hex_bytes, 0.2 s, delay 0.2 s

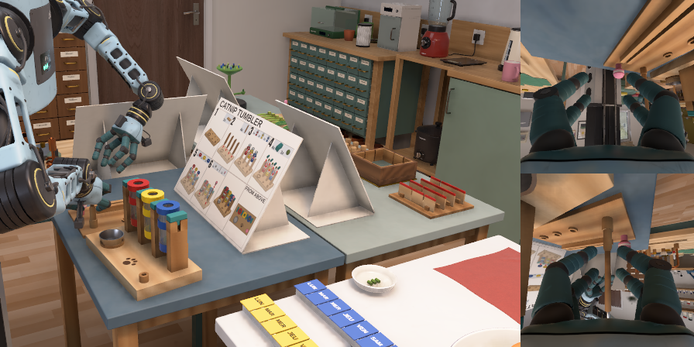R -384 570 1261, -8 61 79, -99 0 -11, 26, tips 18 -21 131, 19 21 131, -19 21 131, -19 -21 131. L -390 547 1466, -45 71 -55, 78 0 -63, 50, tips 19 33 131, 19 -33 131, -19 -33 131, -19 32 131. Base. Camera 661, 1 36 93, 100 -4 0

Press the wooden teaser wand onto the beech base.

7E07FE83E800800800DDE7F68518068007BC8048007BF80480084C7FF8008008008008008008C8800800800800800800800800800800800800800800800
